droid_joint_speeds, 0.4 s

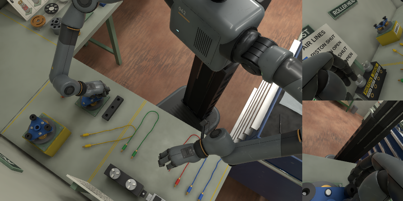R joints 79 45 -119 62 -41 79 26, 490 -203 945, 0 1 -100, -97 25 0, 35, tips 16 21 124, 26 72 124, 6 72 125, -13 40 66. L joints -23 105 -20 127 -55 -17 134, 448 262 1070, 37 -9 -93, -84 39 -37, 36, tips 17 -21 124, 26 -73 125, 6 -73 125, -13 -40 67. Torso joints 816. Camera 598 357 2023, -24 -32 -92, -78 62 -1

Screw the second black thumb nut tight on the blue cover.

[0.29, -0.31, -0.20, 0.14, -0.72, 0.14, -1.01, 0.77, 0.000, 0.022, 0.000, -0.002, -0.018, 0.000, 0.000, -0.020, 0.000, 0.000, 0.000, 0.000, -0.01, 0.02, 0.01, 0.00, 0.00, 0.00, 0.01, 0.63, 0.000, 0.000, 0.000, 0.000, 0.000, 0.000, 0.000, 0.000, 0.000, 0.000, 0.000, 0.000, -0.003]
